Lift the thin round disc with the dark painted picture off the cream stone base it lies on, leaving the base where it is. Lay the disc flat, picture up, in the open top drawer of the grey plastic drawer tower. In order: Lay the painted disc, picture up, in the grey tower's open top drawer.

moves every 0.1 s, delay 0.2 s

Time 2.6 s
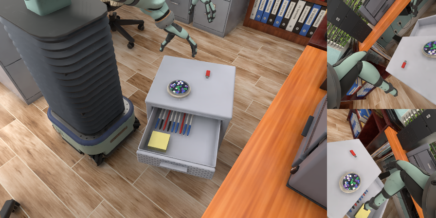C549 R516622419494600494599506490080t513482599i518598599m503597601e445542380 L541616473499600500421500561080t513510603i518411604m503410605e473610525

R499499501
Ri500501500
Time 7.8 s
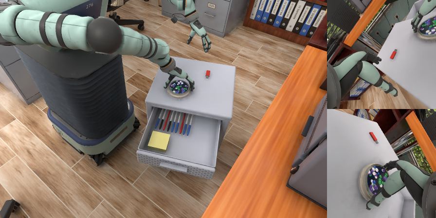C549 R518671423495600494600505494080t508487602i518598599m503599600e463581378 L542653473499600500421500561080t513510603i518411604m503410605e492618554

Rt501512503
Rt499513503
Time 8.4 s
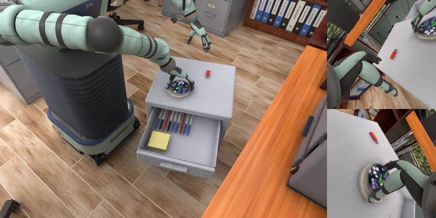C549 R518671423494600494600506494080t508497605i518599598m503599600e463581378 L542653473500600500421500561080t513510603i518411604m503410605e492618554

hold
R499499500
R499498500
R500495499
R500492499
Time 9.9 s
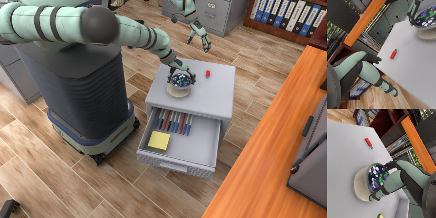C549 R518661423494600494600505494080t508499605i518599598m503599600e462574377 L542653473499600500421500561080t513510603i518411604m503410605e492618554

R504499468
R505498459
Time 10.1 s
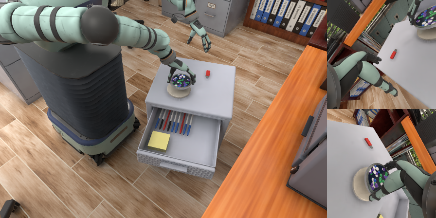C549 R518661422494600493600505494080t508499605i518599598m503599600e461574376 L542653473499600500421500561080t513510603i518411604m503410605e492618554

R506498454
R507498451499501500500
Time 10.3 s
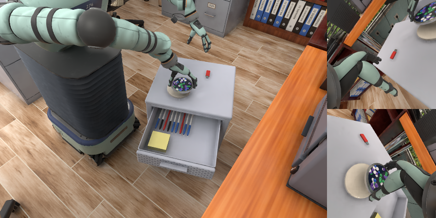C549 R520661415494600494600506493080t508499605i518599598m503599600e460574371 L542653473499600500421500561080t513510603i518411604m503410605e492618554

R507498450
R507498450500502499500
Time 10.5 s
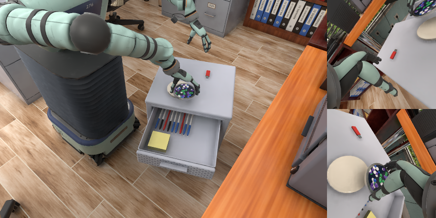C549 R521661405494600494600505493080t508499605i518599598m503599600e457573365 L542653473499600500421500561080t513510603i518411604m503410605e492618554

R507499450
R507500451
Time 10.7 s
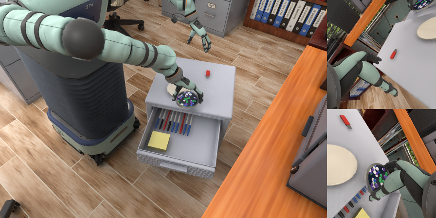C549 R523661394494600493600506492080t508499605i518599598m503599600e455573360 L542653473499600500421500561080t513510603i518411604m503410605e492618554

R506506453
R505516457499501500500
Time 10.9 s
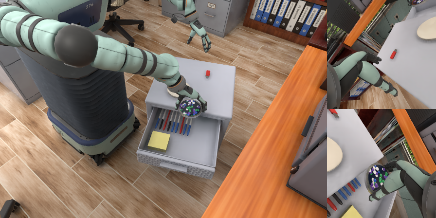C549 R525661383494600494599505491080t508499605i518599598m503599600e452574355 L542653473499600500421500561080t513510603i518411604m503410605e492618554

R504529470
R502541483
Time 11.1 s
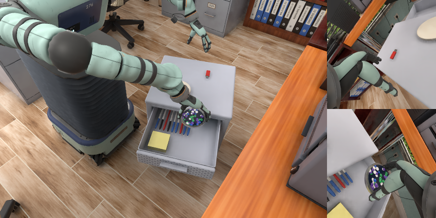C549 R527663372494600494599505491080t508499605i518599598m503599600e450577351 L542653473499600500421500561080t513510603i518411604m503410605e492618554

R500547493
R499547500500500499500
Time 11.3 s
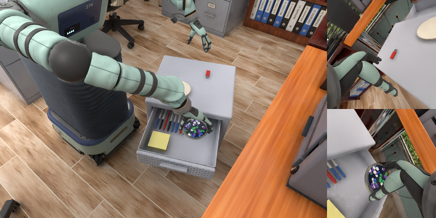C549 R529669365494600493599506490080t508499605i518599598m503599600e449582351 L542653473499600500421500561080t513510603i518411604m503410605e492618554

R498544502
R498538502
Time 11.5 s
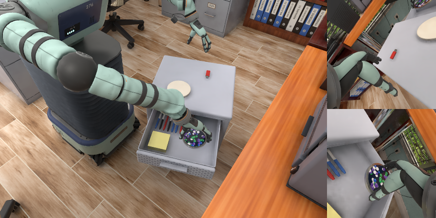C549 R529680363494600493599506490080t508499605i518599598m503599600e450591352 L542653473499600500421500561080t513510603i518411604m503410605e492618554

R499528502
R499518502
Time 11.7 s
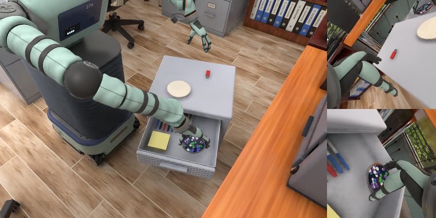C549 R529690363494600493599506490080t508499605i518599598m503599600e451599355 L542653473499600500421500561080t513510603i518411604m503410605e492618554

R498511502
R498507502
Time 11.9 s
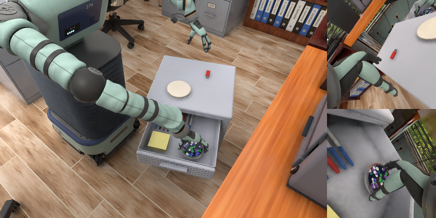C549 R529697363494600493599505490080t508499605i518599598m503599600e451606358 L542653473499600500421500561080t513510603i518411604m503410605e492618554

hold
R498501501
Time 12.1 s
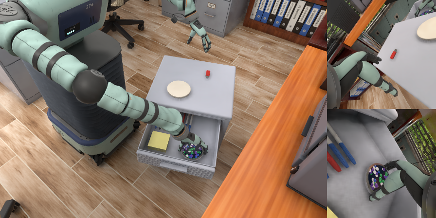C549 R529700363494600493599505490080t508499605i518599598m503599600e451609359 L542653473499600500421500561080t513510603i518411604m503410605e492618554

hold
hold
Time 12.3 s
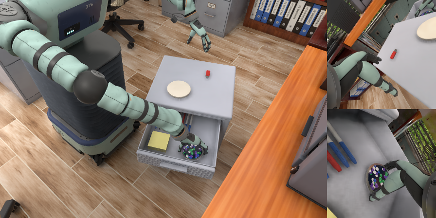C549 R529701363495600493599505490080t508499605i518599598m503599600e451609360 L542652473500600500421500561080t513510603i518411604m503410605e492618554

Rt500505501i500498501
Rt500502500i500499500m500500501
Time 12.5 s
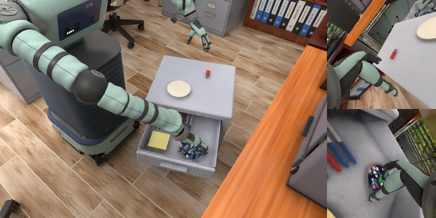C549 R529701363495600493599504490080t508498605i518599598m503599600e451610360 L542653473500600500421500561080t513510603i518411604m503410605e492618554

R498500501t500499500i500501500m500501500
R498498501t500499499i500502499m500502499
R498492501t500498499i500503498m500503498
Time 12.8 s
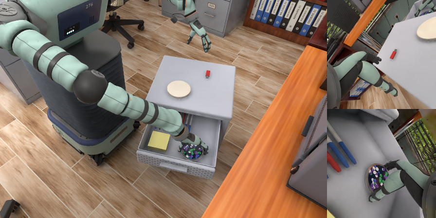C549 R529701363495600493599504490080t508498605i518599598m503599600e451610360 L542653473499600500421500561080t513510603i518411604m503410605e492618554

R497483501i500501499
R497470501t501493497i500499500m500500499
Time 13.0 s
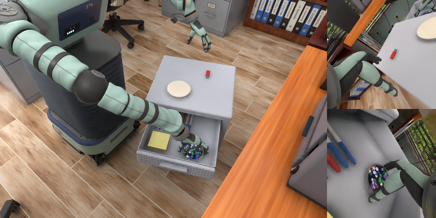C549 R530701363495600493599505490080t508497605i518600598m503600599e451610360 L542653473499600500421500561080t513510603i518411604m503410605e492618554

R497461501t502489496i500497502m500498501
R497455501t503488496i500497502m500497502
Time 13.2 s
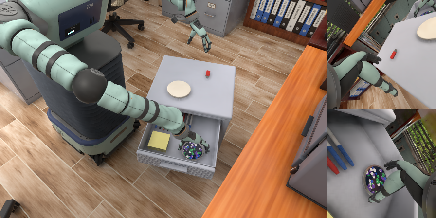C549 R530696363494600493599505490080t508496604i518601597m503602598e451607358 L542653473499600500421500561080t513510603i518411604m503410605e492618554

R497452501t503490497
R493451502t503494498
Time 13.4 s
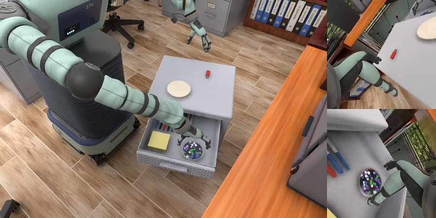C549 R530687363495600493599504490080t509489602i518599598m503600599e451599355 L542653473500600500421500561080t513510603i518411604m503410605e492618554

R486452503
R478458505t501498499
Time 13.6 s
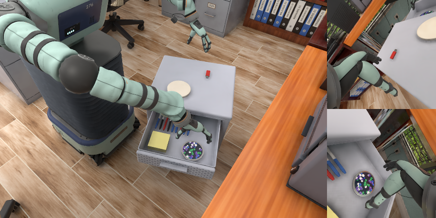C549 R529677363495600493599504490080t511483600i518598599m503599600e450591352 L542653473499600500421500561080t513510603i518411604m503410605e492618554

R473464506
R474473506
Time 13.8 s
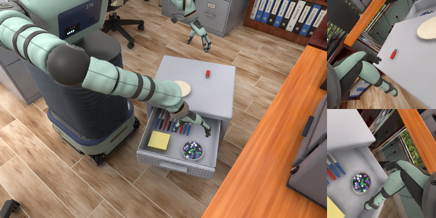C549 R526667364495600493599504490080t513482599i518598599m503599600e448582349 L542653473499600500421500561080t513510603i518411604m503410605e492618554

R479481505
R488490502
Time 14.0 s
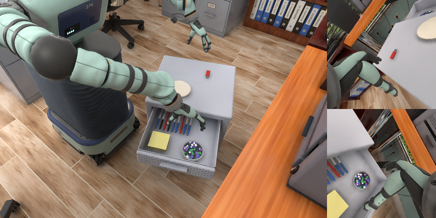C549 R520660365495600493599504490080t513481599i518598599m503598600e444574345 L542653473499600500421500561080t513510603i518411604m503410605e492618554

R495496501
hold
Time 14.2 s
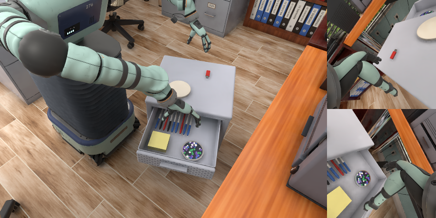C549 R516657366495600493599504490080t513481599i518598599m503598600e441570343 L542653473499600500421500561080t513510603i518411604m503410605e492618554

hold
hold
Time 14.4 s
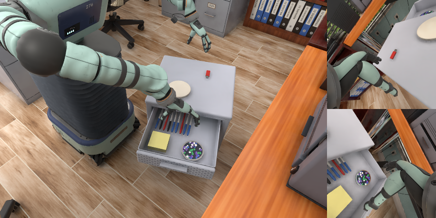C549 R516657366495600493599505490080t513481599i518598599m503598600e441569343 L542653473499600500421500561080t513510603i518411604m503410605e492618554

hold
hold
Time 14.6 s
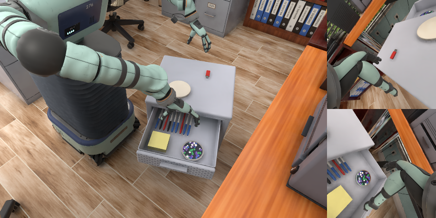C549 R516657366494600493599505490080t513481599i518598599m503598600e441569343 L542653473499600500421500561080t513510603i518411604m503410605e492618554

hold
hold
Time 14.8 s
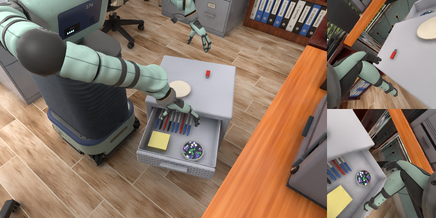C549 R516657366494600493599505490080t513481599i518598599m503598600e441569343 L542653473499600500421500561080t513510603i518411604m503410605e492618554

hold
hold
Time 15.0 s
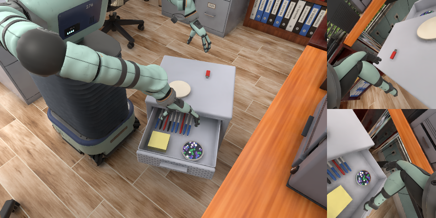C549 R516657366494600493599505490080t513481599i518598599m503598600e441569343 L542653473499600500421500561080t513510603i518411604m503410605e492618554

done
